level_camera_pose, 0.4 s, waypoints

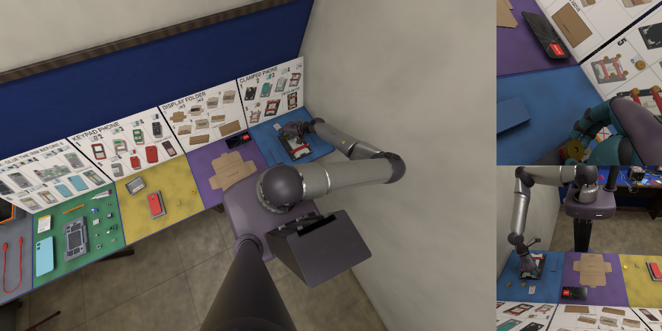R 223 876 522, -3 100 2, -82 -3 57, 18, tips 14 31 124, 23 65 125, 6 63 124, -10 43 56, -22 41 51. Base. Camera 932, 0 93 36, 100 0 0
R556719380497600502418497557018t500500500i500500500m500500500r500500500l500500500 B500500500

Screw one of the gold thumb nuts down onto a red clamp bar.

R556716381498600502415497552035t501491500i500508500m500510500r500499503l500499503
